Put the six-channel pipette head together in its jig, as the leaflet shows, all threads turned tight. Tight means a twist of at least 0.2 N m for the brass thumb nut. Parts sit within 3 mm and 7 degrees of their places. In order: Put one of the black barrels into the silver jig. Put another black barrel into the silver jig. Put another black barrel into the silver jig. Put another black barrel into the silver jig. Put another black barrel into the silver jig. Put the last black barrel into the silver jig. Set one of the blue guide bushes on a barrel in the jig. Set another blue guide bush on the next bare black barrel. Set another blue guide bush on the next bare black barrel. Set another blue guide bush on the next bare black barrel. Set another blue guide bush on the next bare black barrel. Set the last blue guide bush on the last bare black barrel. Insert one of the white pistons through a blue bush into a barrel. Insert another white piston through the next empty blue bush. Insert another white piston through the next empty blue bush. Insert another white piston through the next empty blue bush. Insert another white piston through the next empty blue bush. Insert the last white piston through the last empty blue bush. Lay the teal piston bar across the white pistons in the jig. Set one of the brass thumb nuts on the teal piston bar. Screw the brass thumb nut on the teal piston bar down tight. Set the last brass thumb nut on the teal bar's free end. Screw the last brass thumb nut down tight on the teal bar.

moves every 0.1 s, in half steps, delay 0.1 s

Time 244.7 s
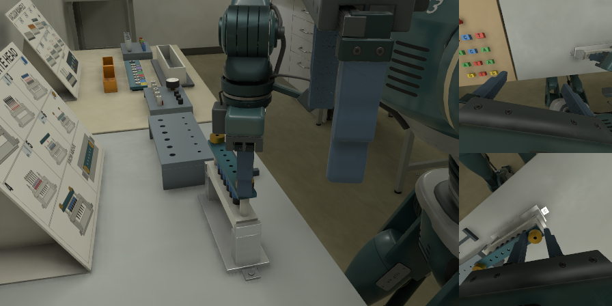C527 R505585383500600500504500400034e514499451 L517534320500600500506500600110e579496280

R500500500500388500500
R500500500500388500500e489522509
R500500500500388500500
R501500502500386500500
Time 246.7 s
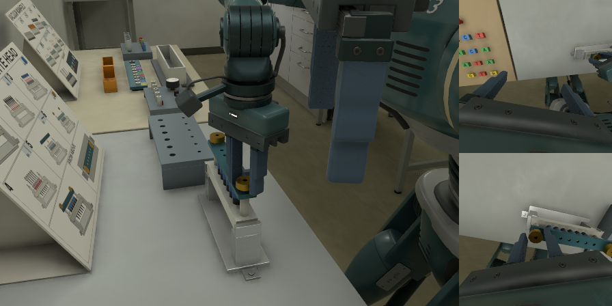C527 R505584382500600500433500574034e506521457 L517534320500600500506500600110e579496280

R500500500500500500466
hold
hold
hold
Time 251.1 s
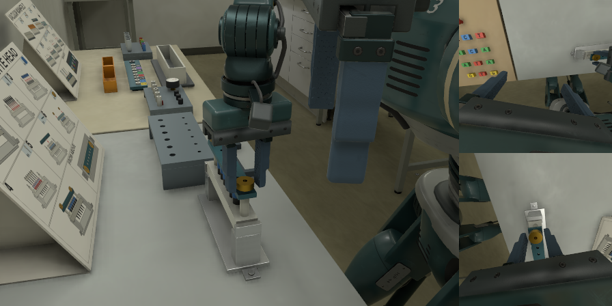C527 R505585383500600500412500453034e520491445 L517534320500600500506500600110e579496280

R500500500500396500500
R501502502500394500500
R500502500500394500500
R500500500500394500500
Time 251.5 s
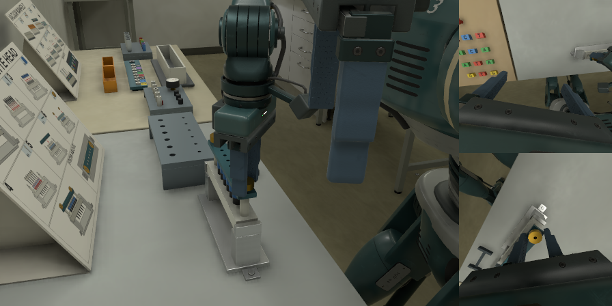C527 R505585383500600500470500405034e515497450 L517534320500600500506500600110e579496280

R500500500500394500500e488522510
R500500500500396500500
R500500500500394500500
R498500501500394500500
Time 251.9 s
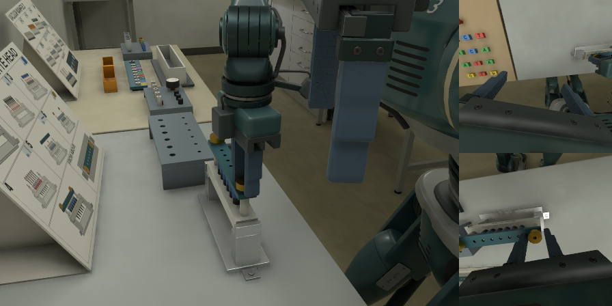C527 R505585382500600500546500411034e512503453 L517534320499600500506500600110e579496280

R498500501500394500500
R500500500500394500500
R502502499500396500500
R502500499500402500500
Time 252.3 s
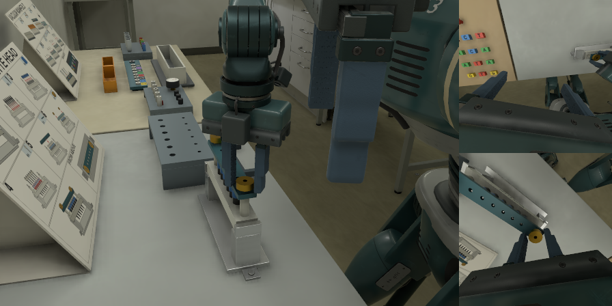C527 R505585383500600500596500471034e509509455 L517534320500600500506500600110e579496280

R501500502500438500500
hold
R500500500500496500500
hold
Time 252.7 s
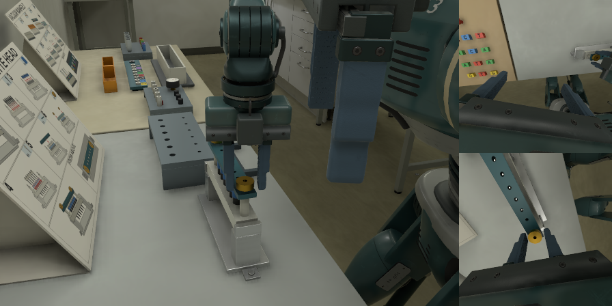C527 R505585383500600500600500508034e508512456 L517534320500600500506500600110e579496280

hold
R500500500500502500466
hold
hold
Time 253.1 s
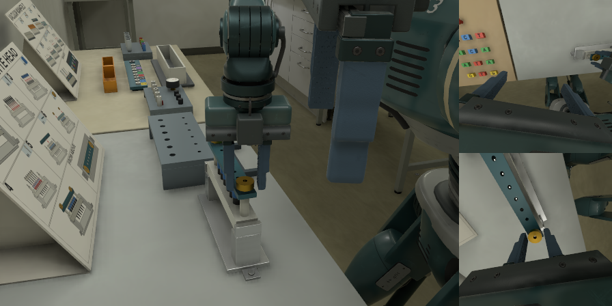C527 R505585383500600500600500507029e508512456 L517534320500600500506500600110e579496280

hold
R500500500500506500500
R500500500500540500500e505486497
R500500500500578500500
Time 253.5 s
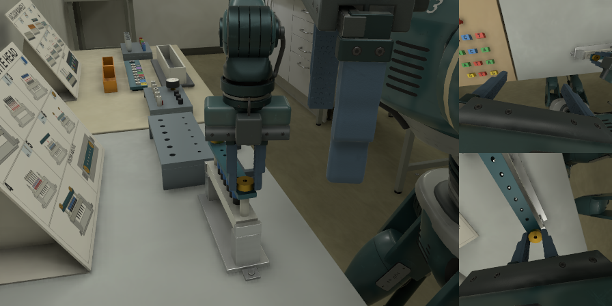C527 R505585383500600500600500502024e508512456 L517534320500600500506500600110e579496280

R500500500500596500500
R500500500500600500500
R502500499500602500500
R502500499500600500500
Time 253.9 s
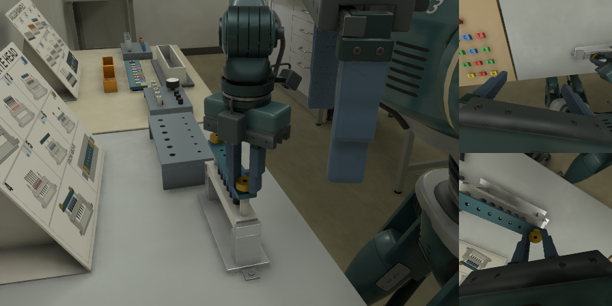C527 R505585383500600500577500436024e510507454 L517534320500600500506500600110e579496280

R502500499500600500500e512472490
R502500499500600500500
R502500499500600500500
R502500499500596500500
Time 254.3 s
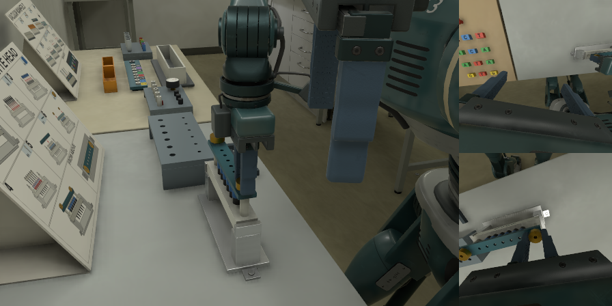C527 R505585383500600500514500401024e512502452 L517534320500600500506500600110e579496280

R502500499500582500500
R502500499500566500500
R502500499500558500500
R501500497500556500500
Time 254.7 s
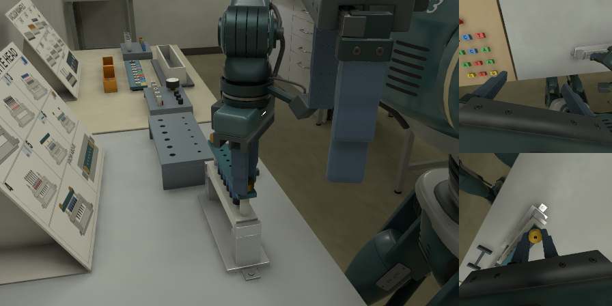C527 R505585383500600500458500409024e514498450 L517534320500600500506500600110e579496280

R501500497500556500500
R501500497500556500500
R501500497500558500500
R501500497500554500500
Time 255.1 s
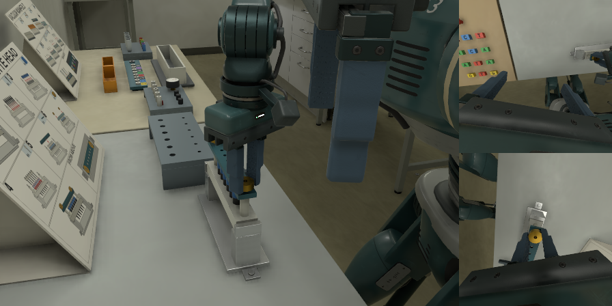C527 R505585383500600500425500434024e517495448 L517534320500600500506500600110e579496280

R501500497498534501500
R499500498500514500500
hold
hold
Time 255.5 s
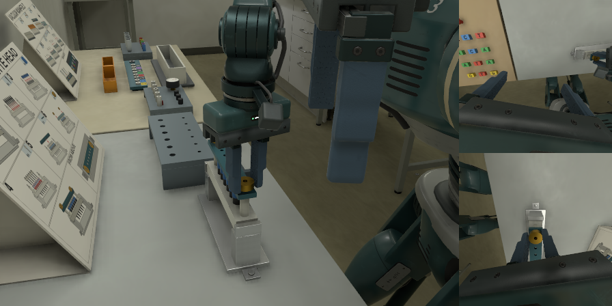C527 R505585383500600500413500450025e518493447 L517534320500600500506500600110e579496280

R500498500500502500516
hold
hold
hold
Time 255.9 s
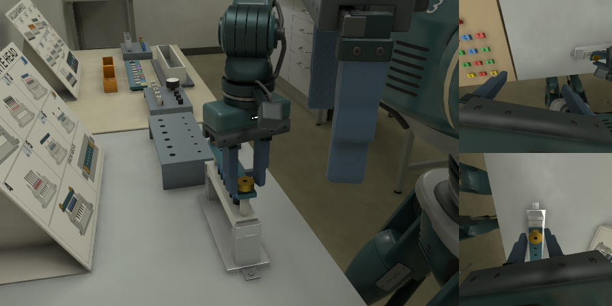C527 R505585383500600500413500451039e518492446 L517534320500600500506500600110e579496280

R498498501
R500486500
R500468500
R500440500
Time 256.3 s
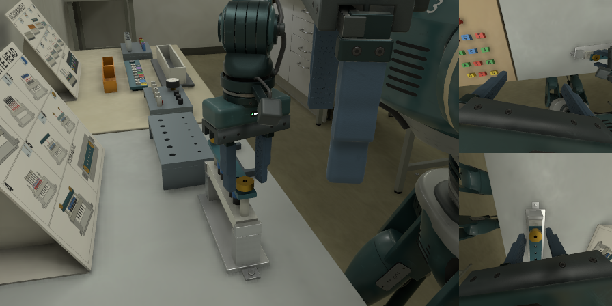C527 R505583383500600500413500451041e518492447 L517534320500600500506500600110e579496280

R500420500
R500410500
R502412499
R503430501499500498500
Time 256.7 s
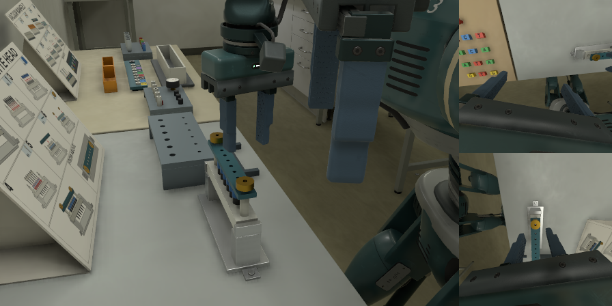C527 R505566383500600500413500451041e522486451 L517534320500600500506500600110e579496280

R500456500
R498480501
hold
hold
